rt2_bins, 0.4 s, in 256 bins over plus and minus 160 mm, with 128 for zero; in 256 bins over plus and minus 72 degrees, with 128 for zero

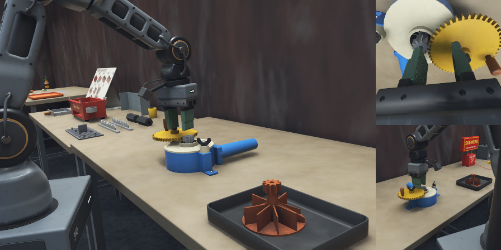R 427 175 106, 0 0 -100, -71 70 0, 40. Base. Camera 353 -709 279, 10 98 -20, 99 -12 -8

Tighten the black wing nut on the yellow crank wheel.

0 119 149 128 127 128 139 146 128 128 128
